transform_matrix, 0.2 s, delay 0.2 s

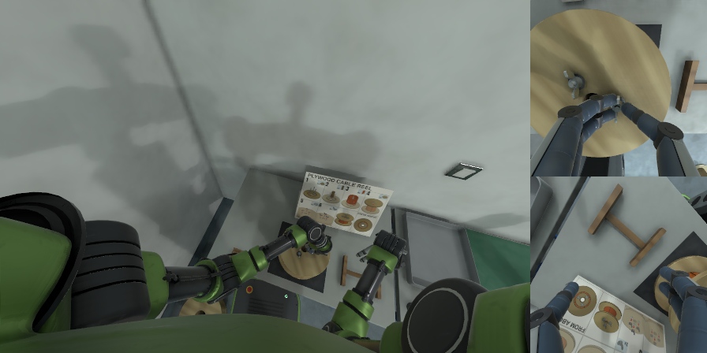R 352 -422 188, 0 0 -100, -56 83 0, 112, tips 0 -65 145, 12 64 147, -12 64 147. L 328 -183 137, 0 1 -100, -27 -96 -1, 6, tips 0 12 145, 12 -10 146, -12 -11 146. Base. Camera 102 9 1033, 55 9 -83, 15 -99 0
right matrix: -0.829 -0.559 -0.003 0.352 -0.559 0.829 0.003 -0.422 0.001 0.004 -1.000 0.188; gripper: 0.112; thumb: 0.000 -0.065 0.145; index: 0.012 0.064 0.147; middle: -0.012 0.064 0.147
left matrix: 0.963 -0.271 0.005 0.328 -0.271 -0.962 0.005 -0.183 0.003 -0.006 -1.000 0.137; gripper: 0.006; thumb: 0.000 0.012 0.145; index: 0.012 -0.010 0.146; middle: -0.012 -0.011 0.146
base: 0.000 0.000 0.000

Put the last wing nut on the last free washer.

right matrix: -0.829 -0.559 -0.003 0.352 -0.559 0.829 0.003 -0.422 0.001 0.005 -1.000 0.188; thumb: 0.000 -0.065 0.146
left matrix: 0.962 -0.270 0.044 0.330 -0.273 -0.947 0.168 -0.174 -0.004 -0.174 -0.985 0.147; gripper: 0.012; thumb: 0.000 0.016 0.145; index: 0.012 -0.015 0.146; middle: -0.012 -0.015 0.146
